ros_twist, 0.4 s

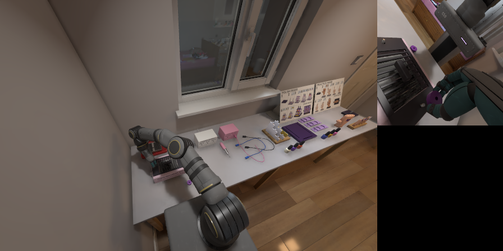R 451 207 125, 0 0 -100, -97 -25 0, 21, tips 13 22 104, 20 56 105, 6 55 105. Base. Camera 18 132 819, 68 -24 -70, -33 -94 0

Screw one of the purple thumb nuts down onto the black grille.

twist: {linear: {x: -0.003, y: 0.001, z: -0.020}, angular: {x: 0.00, y: 0.00, z: 0.00}}
gripper: {position: 0.006}
thumb: {thumb_x: 0.000, thumb_y: 0.000, thumb_z: 0.000}
index: {index_x: 0.000, index_y: 0.000, index_z: 0.000}
middle: {middle_x: 0.000, middle_y: 0.000, middle_z: 0.000}
cmd_vel: {linear: {x: 0.000, y: 0.000}, angular: {z: 0.000}}
